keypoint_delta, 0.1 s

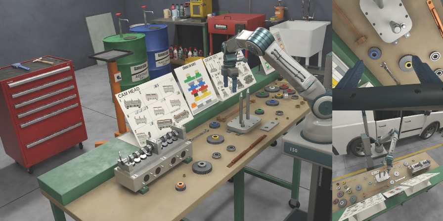R 296 653 1759, 0 100 -1, 30 -1 -95, 88. Base. Camera 906, -4 40 92, 100 9 0

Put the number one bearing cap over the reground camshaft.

R502500502499500499499500499 B453500500
